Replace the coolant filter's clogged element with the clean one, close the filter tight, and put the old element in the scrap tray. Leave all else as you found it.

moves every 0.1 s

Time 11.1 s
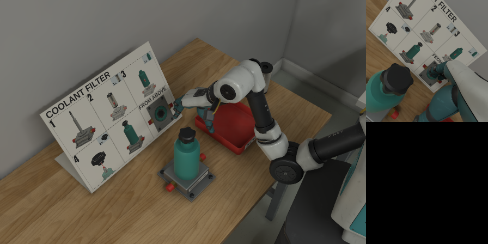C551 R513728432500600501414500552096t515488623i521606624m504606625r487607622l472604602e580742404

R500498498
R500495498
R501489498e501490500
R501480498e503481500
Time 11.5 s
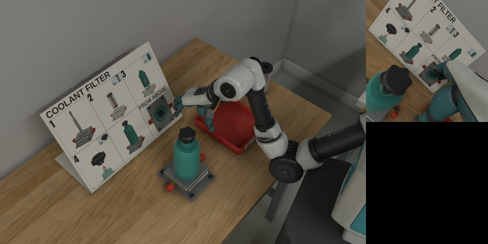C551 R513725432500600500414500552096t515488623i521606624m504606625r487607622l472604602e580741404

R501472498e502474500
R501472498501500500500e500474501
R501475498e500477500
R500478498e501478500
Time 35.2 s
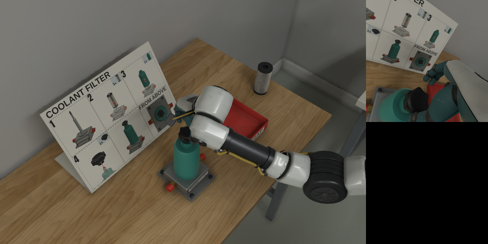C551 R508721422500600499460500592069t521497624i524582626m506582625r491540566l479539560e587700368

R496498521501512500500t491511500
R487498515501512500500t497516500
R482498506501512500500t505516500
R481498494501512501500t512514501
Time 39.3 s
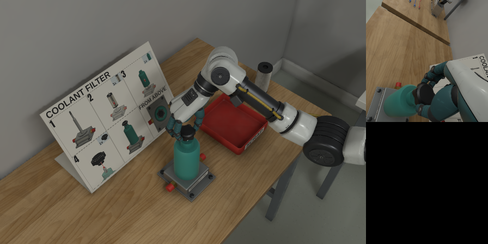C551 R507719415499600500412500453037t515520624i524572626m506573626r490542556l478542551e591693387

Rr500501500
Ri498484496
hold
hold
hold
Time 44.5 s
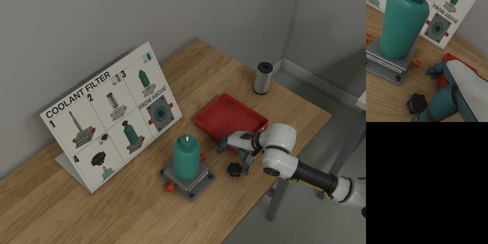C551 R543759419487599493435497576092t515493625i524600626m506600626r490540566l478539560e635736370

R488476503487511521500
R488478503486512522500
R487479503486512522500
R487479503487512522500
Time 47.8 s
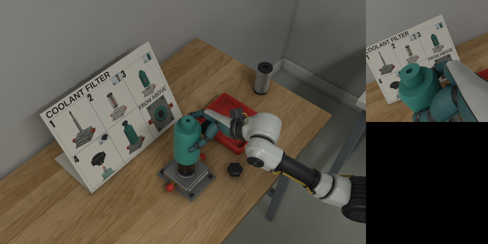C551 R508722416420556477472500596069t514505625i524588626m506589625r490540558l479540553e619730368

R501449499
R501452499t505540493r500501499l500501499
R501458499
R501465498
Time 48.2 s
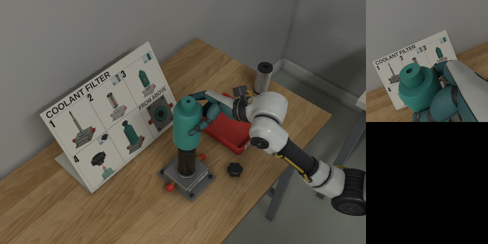C551 R508704416420556477472500596069t514505625i524588626m506589625r490541557l478541551e611725371

R501476498r499501499l500501499
R501487498
hold
hold
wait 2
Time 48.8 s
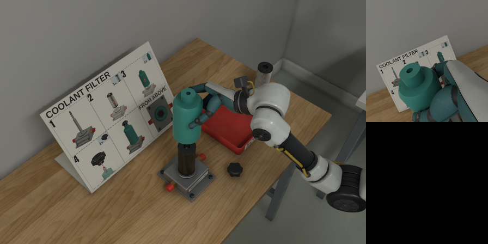C551 R508698416420556476472500596069t515505625i524588626m506589625r490542556l478542551e609723372

hold
R502497498
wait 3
R495496491500498500500
R488496482500495500500
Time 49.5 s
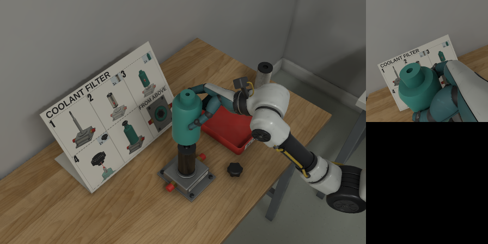C551 R507698414421556475470500595069t515505625i524588626m506589625r490542556l478542551e608723371

R480502472501493500500
R476511466501491500500
R473522462500490500500
R473529463500490500500
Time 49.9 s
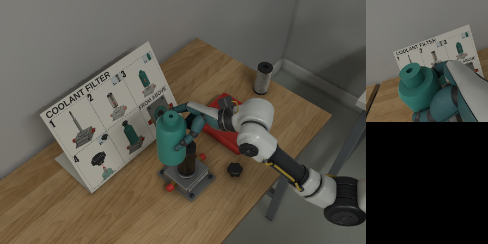C551 R496705400425556465458500591069t515505625i524588626m506589625r490542556l478542551e603721362

R473537464500490500500
R475540466500491500500
R477544467500491500500
R478544469501492500500
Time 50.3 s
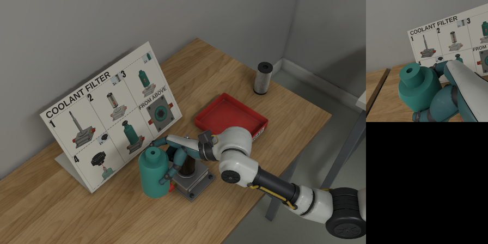C551 R486721388430556456447500585069t515505625i524588626m506589625r490542556l478542551e602722355

R478545471501492500500
R480543473500493500500
R484539478500494500500
R489535483500496500500
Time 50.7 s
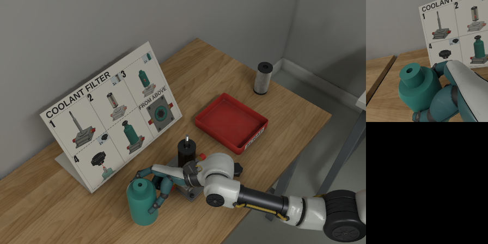C551 R477742376436557449438500578069t515505625i524588626m506589625r490542556l478542551e599719352

R494530490
R498528495500499500500
R500522498
R501516499t504531497i499485500m500485498r500501500
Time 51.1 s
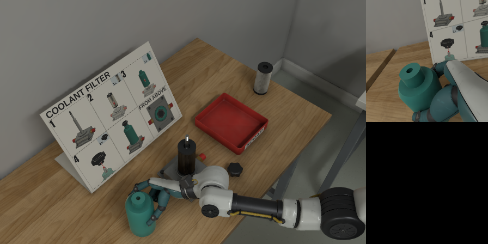C551 R475754374436557448437500577069t515505625i524588626m506589625r490542556l478542551e597717352

R501508499t501511500i500495500m500495500
Rt500499500i500501500m500501500r500499500
Rt500497500i500503500m500503500r500499500
Rt500496500i500505500m500505500
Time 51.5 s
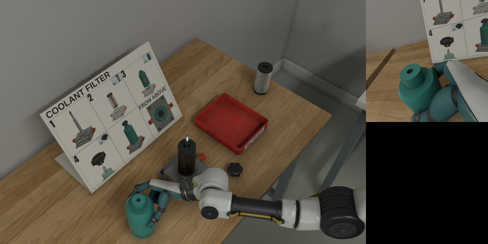C551 R475755374436557448437500578075t514501625i524591626m506592625r490542556l478542551e597717353

Rt501494500i500507500m500507500r500499504l501498502
Rt500496500m500504500l501498505
Rr500499507l500499504
Rl500499502
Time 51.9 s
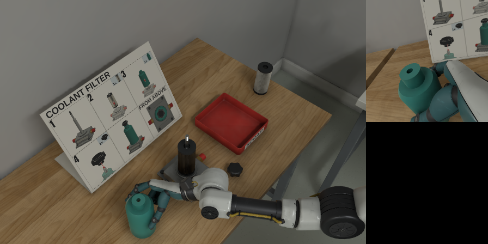C551 R475755374436557448437500578085t515497625i524597626m506597625r490540562l478540555e597717353

Rr500500504l500500503
Rr500500502
Rr500500502l500501503
Rl500500502
hold
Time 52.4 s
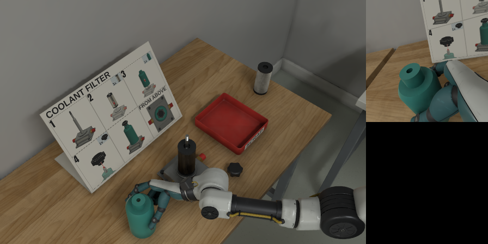C551 R475755374436557448437500578085t515497625i524597626m506597625r490540566l478540559e597717353

R505496502t500496500i500504500m500505500
R512493508
R521489516
R528486522
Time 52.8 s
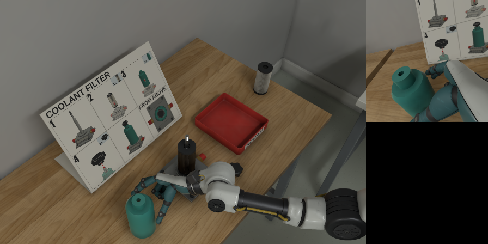C551 R481753379436557448437500578093t515493625i524601626m506601625r490540566l478540559e601721354

R532486518500501501500t500510500i500489500m500488500
R533489508500502501500t500511500
R536492497500504500500t500503500i500501500m501500500
R542493491500508500500t501515500i500495500m500494499r500500498l501500499
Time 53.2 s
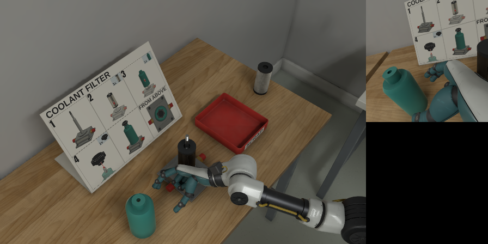C551 R496749382434557451441500581078t515502625i524595626m506594626r490540566l478540559e614730353

R548492494500512501500t500504500i500498500m500496500r500500499l501500500
R552491504500517501500t501518499i499489500m500488499r500500498l501500499
R549489519500520501500t500495499i500500499m500501500r500500501l500500501
R541489534500522501500m500503500
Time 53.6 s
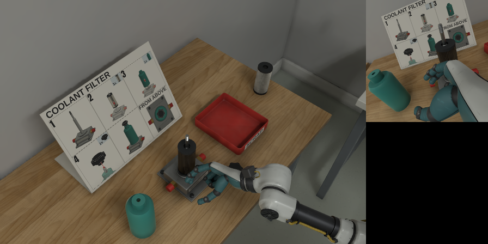C551 R516745387423556469463499593061t515511625i523587626m506587625r490540565l479539559e630737342

R531489546500521501500
R522489551499520500500t500496500
R513490550500518500500
R505492542500515501500
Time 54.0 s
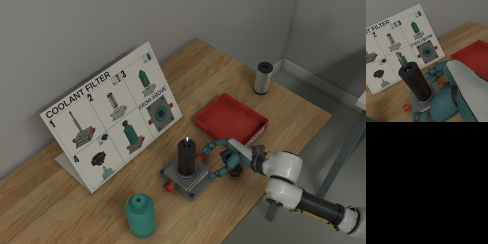C551 R524742408417556491488500599070t515504624i524589625m506589625r490540566l479540559e636739351

R495498531500511501500
R484503519500507500500
R475507510501504500500t500505500i500494500m500495500
R471509503
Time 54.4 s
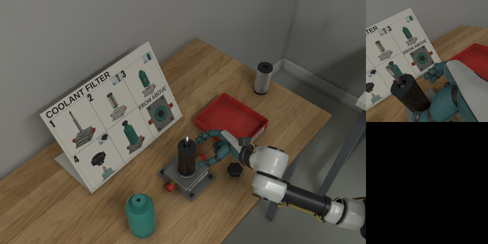C551 R517744416417555498497500600064t515507625i524586625m506586625r490540566l479540559e629737357

R472510499m500495500
R477508498t500504500i500498500m500498500
R485505498t500512499i500494500m500494499r500500498l500500498
R494501498t500503500i500498500m500498500r500500499l500499500
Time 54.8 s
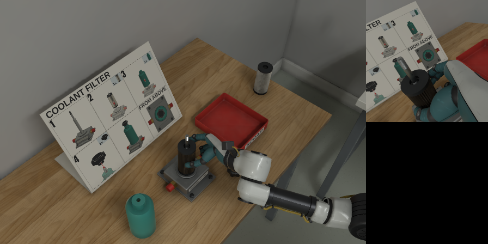C551 R509748416417555498498500600051t515515624i524580625m506581625r490540565l478539558e621733358

Rt500497500i500502500m500501500r500500501
Rt500494500
R500498499t500497500r500500501
R500498499t500506500i500494500m500494500
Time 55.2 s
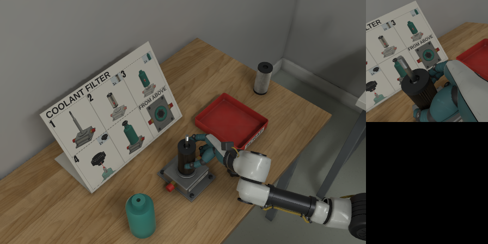C551 R508748415417555498498499600057t515510624i524583625m506583625r490540566l478539559e621733357

Rt500513500i500488500m500488500
Rt500512500i500488500m500488500
Rt500507499i500499499m500499499r500500499
Rt501523495i499493498m500493497r500500497l501501498
Rt503537489i498485497m500486495
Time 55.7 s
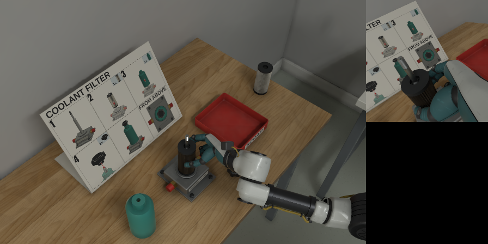C551 R508748416417555498498500600047t515516624i524578625m506578625r490540565l479539559e621733357

R501496499t503538488i498481496m499481494r500500497l501501497
R501487499t504539487i498478495m499478493r500500497
R501474499500500500500r500500497l500500498
R501460499r500500497l500500498
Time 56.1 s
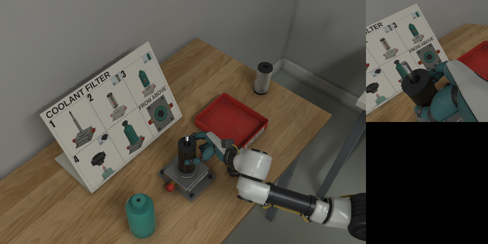C551 R508743415417555498498500600046t515517624i523578625m506578625r490540561l479540555e620733357

R501450499r500500497l500501498
R500444499
R500442499i499479496m500480494r500501498l500501498
R501443498
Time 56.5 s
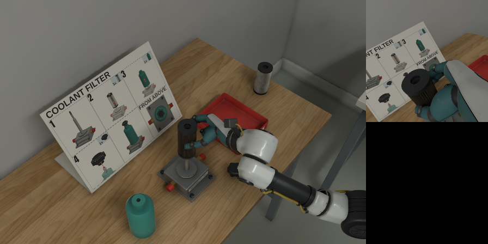C551 R508722416417555498498500600046t515517624i524578625m506578625r490540558l478541553e614730358

R501445498
R500453498r500501498l500501498
R500465499
R501479499
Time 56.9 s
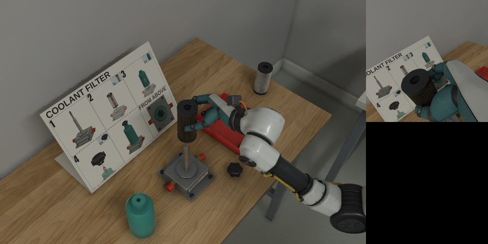C551 R508704415417555498498500600046t515517624i524578625m507578625r490542556l478542551e607724359

Rr499502499
hold
hold
R507499506500502500500
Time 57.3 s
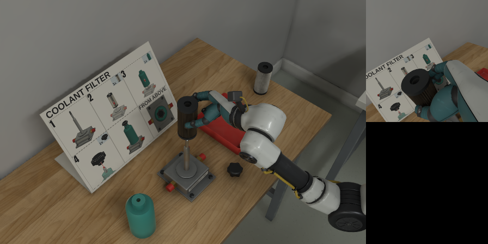C551 R509702416417555498498500600046t515517624i524578625m507578625r490543555l478542550e606724360

R514500514500504500500
R521505524500506500500
R526511530500507500500
R530518535500508500500
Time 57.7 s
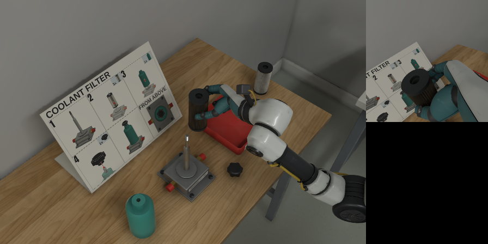C551 R518706427417555505506500600046t515517624i524578625m507578625r490543555l478542550e612727367

R532524537500509501500
R532529538500509500500
R531532537500509500500
R531534536500509500500
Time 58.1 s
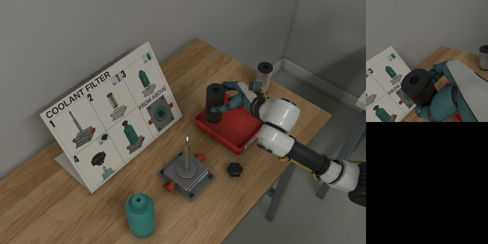C551 R531719443418555516519500598046t515517624i524578625m507578625r490543555l478542550e627731378

R530535534501508500500
R529535533501508500500
R528536532500508500500
R524533528500507500500
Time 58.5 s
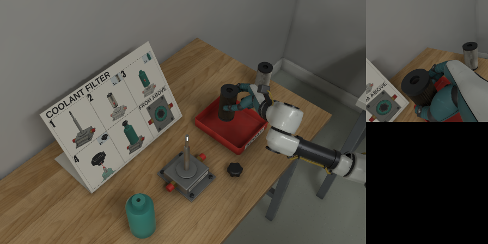C551 R543734458420555525530500595046t515517624i524578625m507578625r490543555l478542550e641731386

R521528524500506500500
R516521517500505500500t505540486
R511514512
R505506505
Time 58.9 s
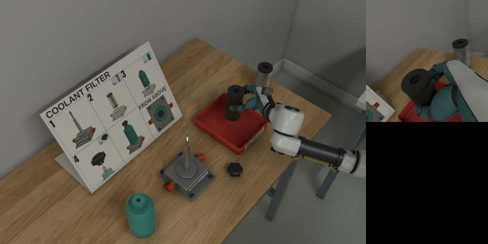C551 R549743465422555529535500594046t516517624i524578625m507578625r490543555l478542550e646731389

R502501501500501500500
hold
hold
hold
hold
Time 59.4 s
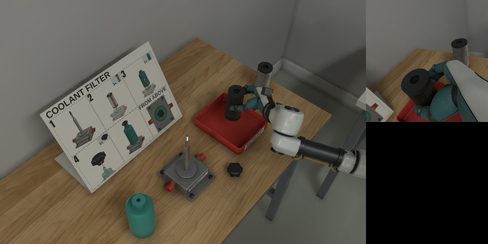C551 R549744465422555529536500593046t516517624i524578625m507578625r490543555l478542550e647731389

R501507499
R501517499501500500500
R500525498
R500526498
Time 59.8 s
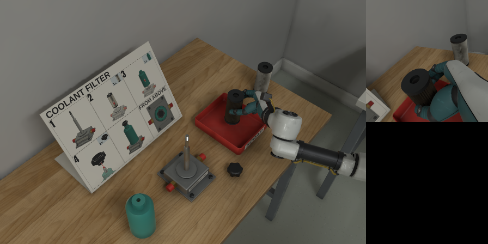C551 R549750465422555530536500593046t516517624i524578625m507578625r490543555l478542550e646732387

R500522499
R500516499t503530492i498484497m499484496
R500508499t501511499i499494500m500494499
Rt500499500i500501500m500501500
